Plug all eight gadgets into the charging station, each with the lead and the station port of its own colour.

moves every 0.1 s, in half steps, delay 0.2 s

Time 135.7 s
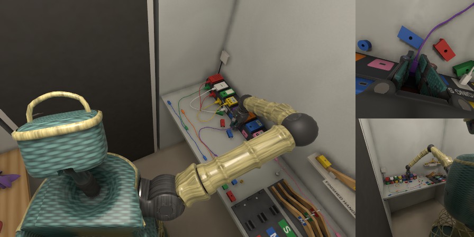C554 R609784447500600500454500589016e613651353

R497474500e501494490
R497450500498498499514e501484480
R488430498498490499500e499474470
R477420496500480500500e496468468
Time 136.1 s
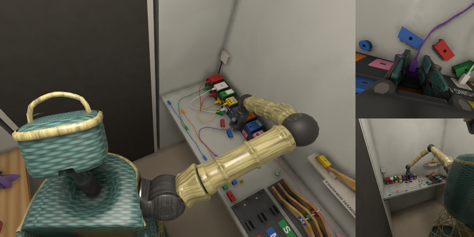C554 R609783447500600500454500589032e613650352

R459430502500470500500e494472479
R444444513499464502500e491480498
R432466521499462502500e487488515
R426480526500462500500e485492527
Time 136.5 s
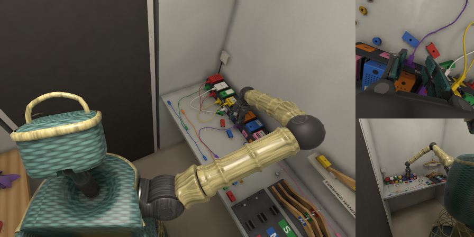C554 R604767447500600500442500581046e612643346

R423490526500464500500e483494535
R421496528500462500500e481496541
R423500529500462500500e481500544
R423500529500462500500e479498543
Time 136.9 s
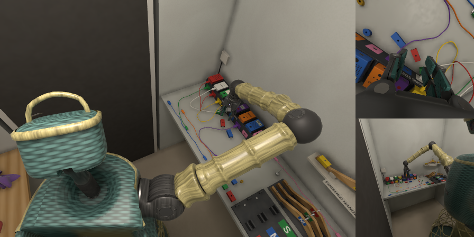C554 R589762452500600500422500562046e609641351

R421500528499462502500e478498544
R421498528500462503500e475498545
R423498529502462501500e474498543
R424498528502462501500e472500545
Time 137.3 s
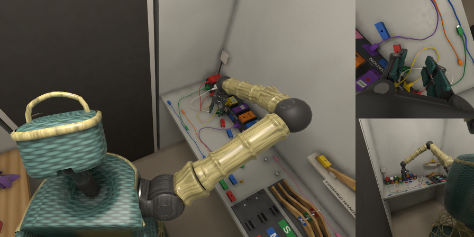C554 R573762458500600499407501537046e604640361

R424498528502462501500e472500545
R423500529500464500500e470502548
R423500529500464500500
R423500529502462501500
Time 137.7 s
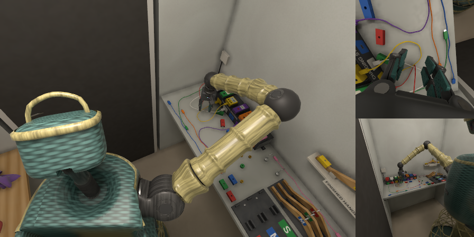C554 R556762464500600499400500509046e597639372

R424508528502462501500
R426518526502462501500e467516551
R437536522500462500500e473528550
R450554518499464502500
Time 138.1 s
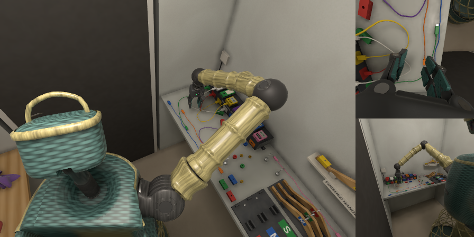C554 R540763470501600499402500481046e589640383

R468568513500472503500
R485568506502480501500
R494550500
R498526499
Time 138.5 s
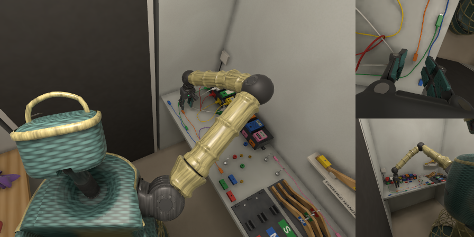C554 R529774475500600499410500457046e583646393

hold
hold
hold
hold
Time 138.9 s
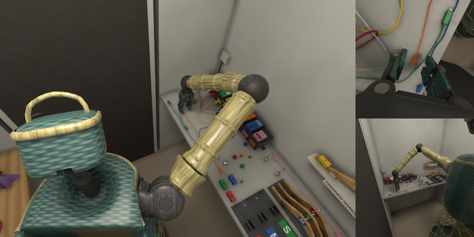C554 R528781475500600499412500453046e581649397

R500516494500500500473e506514502
R501532493
R502540494
R500536497
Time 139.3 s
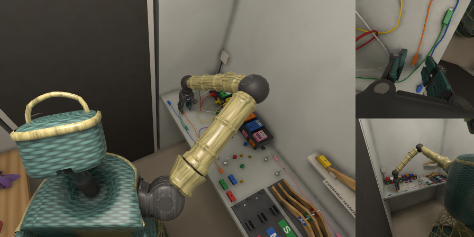C554 R528782474500600499412500453044e582650397

R498530499
R497520500
R498510499
R500504500
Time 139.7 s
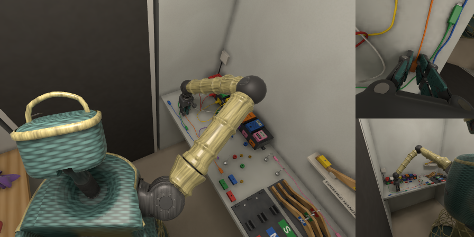C554 R528790474500600499412500453019e581653399

R500504500500502500500
hold
hold
R500504500500500500490
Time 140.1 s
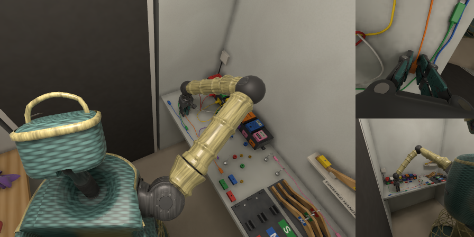C554 R528791473500600500412500453019e581654400

R500504500500500500490
R500504500500500500490
R500502500500500500493
R500502500500500500493
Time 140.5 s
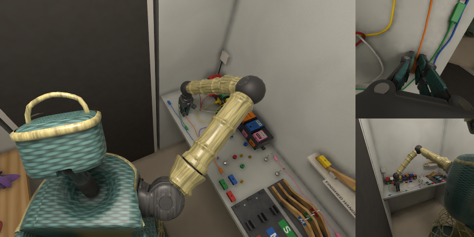C554 R528791473500600500411500453013e581654400

R500502500500500500493
R500496500
R500466500500502500500e506484487
R497426500500506500500e510466472
R496398502500516500500e508452465
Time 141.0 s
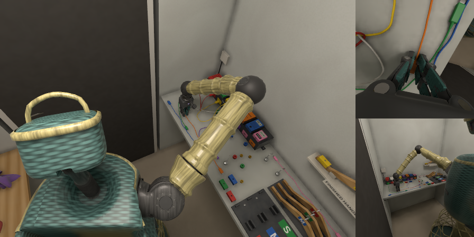C554 R528790473500600500411500454013e581654400

R493390505498526499500e500446466
R489390517498532499500e489446473
R484394528498536499500e479450485
R476400540498536499500e469454497
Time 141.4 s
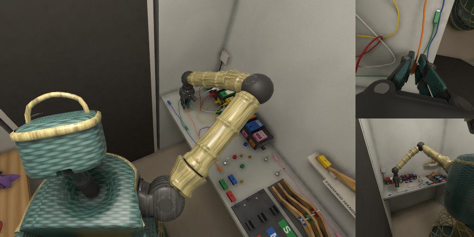C554 R528769474500600500406500467013e583644393

R474406543500536500500e463460503
R489420517500536500500e480460483
R512440476500536500500e505460460
R536470439500536500500e529466441
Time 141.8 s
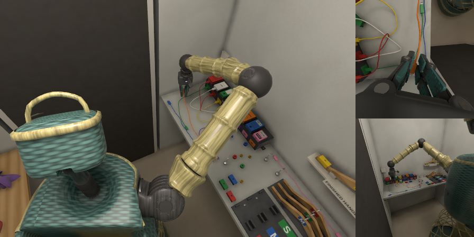C554 R523748483500600500400500493013e577634391

R550502414500534500500e544476433
R554522409500534500500e548484431
R557526412498536499500e544488433
R566526419498536499500
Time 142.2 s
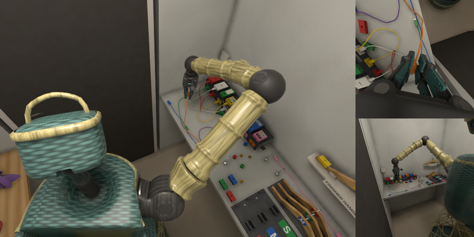C554 R532744468500600500402500520013e582627379

R577528424498536499500
R588526433498536499500e547506432
R595526447498534499500
R600526462500534500500
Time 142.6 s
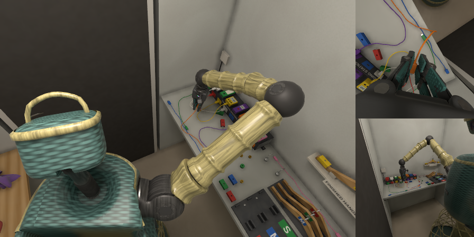C554 R547750452500600500411500545013e591625364

R601526473498536499500e533514455
R603524480498536499500e531518461
R608524487500536497500e526518467
R607524488500534497500e523518473
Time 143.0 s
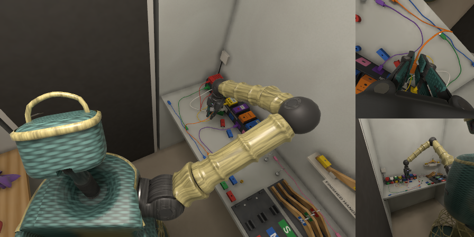C554 R568755444499600500426500567013e601629351

R607526491500534497500e521520478
R596530492498530499500e519522487
R582532496498524499500e515522494
R561536505501514498500e513524506
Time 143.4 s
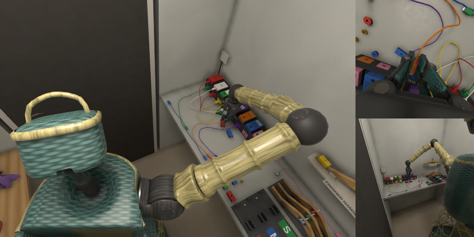C554 R591761441499600500445500584013e607634345

R541536511501506498500e510526513
R524524512e506518515
R515512510e504512508
R509500508e502506504
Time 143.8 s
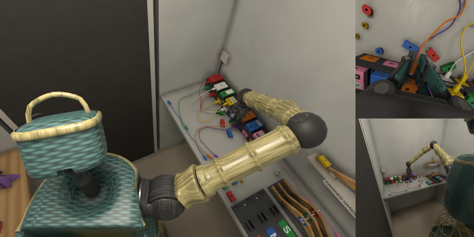C554 R603769442500600499453500589013e610639345

R506500502e502504501
hold
R500498500
hold
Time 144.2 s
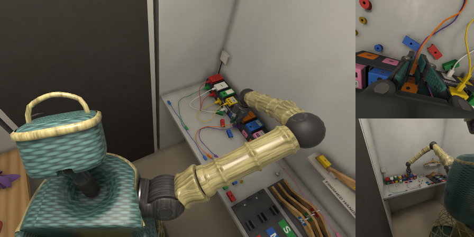C554 R605770444500600500453500588013e611641346

hold
hold
hold
hold
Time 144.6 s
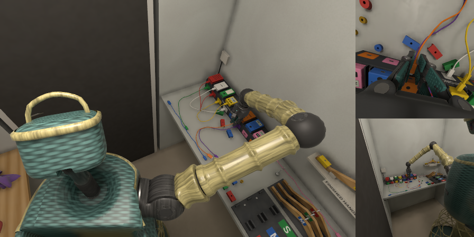C554 R605770444500600500453500588013e611641346

R505500507
R511502512
R511502512
R509500508
